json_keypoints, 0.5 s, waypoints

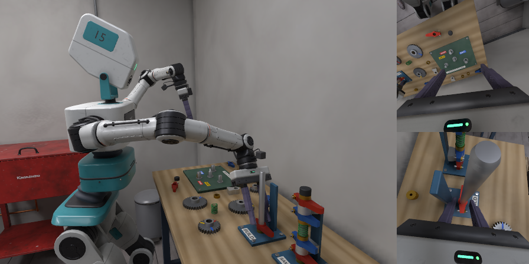R 606 -334 48, 11 -49 -87, -98 -22 0, 41. L 406 210 302, 24 0 -97, -1 100 0, 110. Base. Camera 374 -1059 491, 5 98 -20, 100 -6 -3
{"right": {"points": [592.5, -275.9, 151.6, 635.5, -327.6, 47.6, 575.8, -341.1, 47.7]}, "left": {"points": [377.2, 210.1, 418.2, 405.7, 274.9, 301.5, 406.6, 144.9, 302.0]}, "base": [0.0, 0.0, 0.000]}

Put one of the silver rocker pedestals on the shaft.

{"right": {"points": [564.8, -218.0, 239.3, 627.7, -248.7, 129.5, 534.7, -288.5, 134.0]}, "left": {"points": [377.1, 210.5, 418.3, 405.6, 275.2, 301.6, 406.5, 145.2, 302.1]}}
